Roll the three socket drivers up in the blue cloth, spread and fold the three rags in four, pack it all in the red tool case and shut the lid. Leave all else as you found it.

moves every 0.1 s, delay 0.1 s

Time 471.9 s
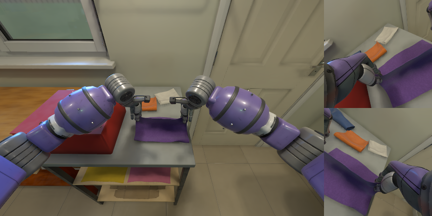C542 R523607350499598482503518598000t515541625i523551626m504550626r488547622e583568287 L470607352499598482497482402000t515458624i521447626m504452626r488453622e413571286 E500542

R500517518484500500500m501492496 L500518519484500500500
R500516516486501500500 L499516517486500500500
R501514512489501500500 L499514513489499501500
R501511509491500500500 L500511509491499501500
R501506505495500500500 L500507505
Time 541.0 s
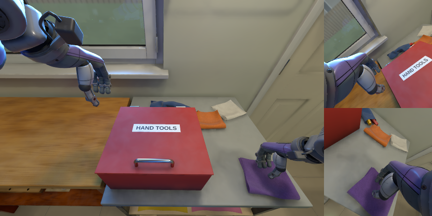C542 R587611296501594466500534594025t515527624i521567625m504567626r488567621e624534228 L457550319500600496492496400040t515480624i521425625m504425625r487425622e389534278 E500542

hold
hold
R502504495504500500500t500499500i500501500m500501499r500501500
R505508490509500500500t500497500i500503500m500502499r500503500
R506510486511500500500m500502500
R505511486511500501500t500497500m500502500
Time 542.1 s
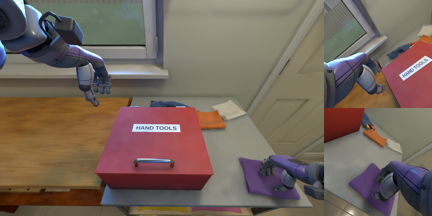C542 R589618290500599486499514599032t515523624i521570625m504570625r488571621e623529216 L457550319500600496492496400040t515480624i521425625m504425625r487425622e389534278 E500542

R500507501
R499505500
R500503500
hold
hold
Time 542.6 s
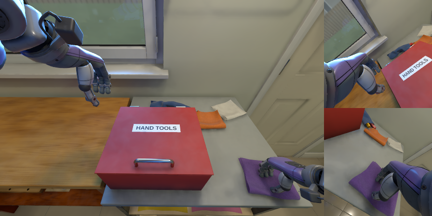C542 R590621290500599486499514599032t515523624i521570625m504570625r488571621e623530218 L457550319500600496492496400040t515480624i521425625m504425625r487425622e389534278 E500542

R501501498
R501501497e500501495
R502501494e499501493
R503501491
R503500488
R503500487
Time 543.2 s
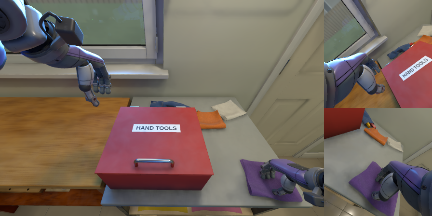C542 R590621288500599486499514599032t515523624i521570625m504570625r488571621e622530215 L457550319500600496492496400040t515480624i521425625m504425625r487425622e389534278 E500542

R504501486
R504501486i499500501
R504500486
R504500487
R504501488
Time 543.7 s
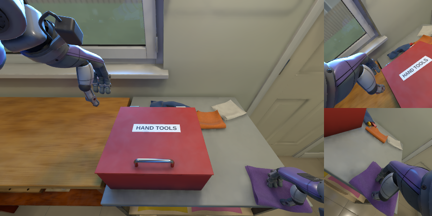C542 R592620281500599486499514599032t515523624i521571626m504570625r488571621e621526209 L457550319500600496492496400040t515480624i521425625m504425625r487425622e389534278 E500542

R504501490
R502501493i500500499
R502501495i501500499
hold
hold
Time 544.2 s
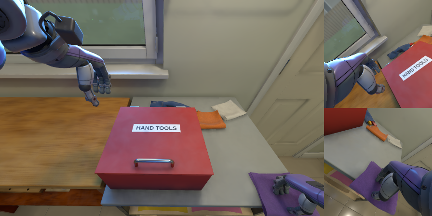C542 R594621276500599486499514599032t515523624i520571625m504570625r488571621e620524205 L457550319500600496492496400040t515480624i521425625m504425625r487425622e389534278 E500542

R500499500499500500500
R500497501498500500500
R500494502497500500500i500499500
R500491502496500500500
R500489502496500500500
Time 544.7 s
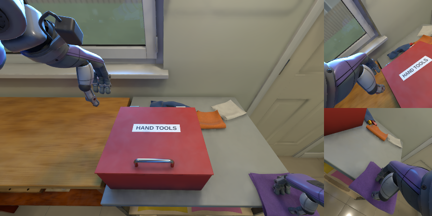C542 R594619277500599484499516599032t515523624i521571625m504570625r488571621e620523206 L457550319500600496492496400040t515480624i521425625m504425625r487425622e389534278 E500542

R499486503496500500500
R498482507497500500500
R496477513497500500500
R495476516i500501500e502503504
R495478517498500500500
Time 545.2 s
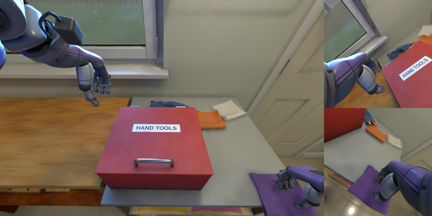C542 R593611279500597478500522597032t515523624i521570625m504570625r488571621e620520208 L457550319500600496492496400040t515480624i521425625m504425625r487425622e389534278 E500542

R497486511
hold
hold
hold
R494500508501500500500
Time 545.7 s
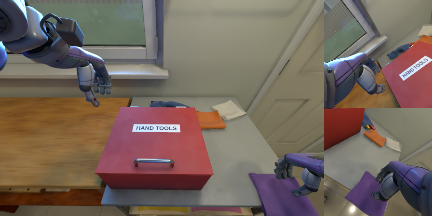C542 R592605284500597476500524597032t515523624i521571625m504570625r488571621e620522210 L457550319500600496492496400040t515480624i521425625m504425625r487425622e389534278 E500542

R488500518502500500500
R483500526503500500500
R481500529504500500500
R479501532504500500500
R479501534504500500500
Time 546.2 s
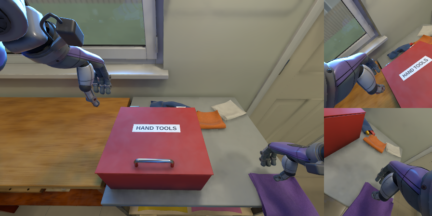C542 R584605295500598480499520598032t515523624i521571625m504570625r488571621e623528219 L457550319500600496492496400040t515480624i521425625m504425625r487425622e389534278 E500542

R478501536504500500500
R478500538503500500500
R480501539502500500500
R482501538502500500500
R482502539
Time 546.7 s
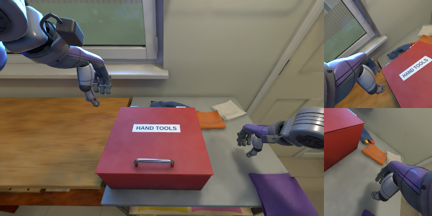C542 R573606315500599485499515599032t515523624i521571625m504570625r488571621e623539239 L457550319500600496492496400040t515480624i521425625m504425625r487425622e389534278 E500542

R483503541
R484506544e484515541
R484508547e480513543
R484508547
R485509546
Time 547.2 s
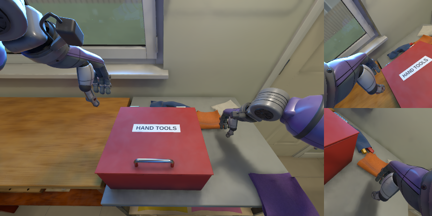C542 R565608337500599485499515599032t515523624i521571625m504570625r488571621e615548261 L457550319500600496492496400040t515480624i521425625m504425625r487425622e389534278 E500542

R486509544
R489509539
R491507532
R494506525
R497504514
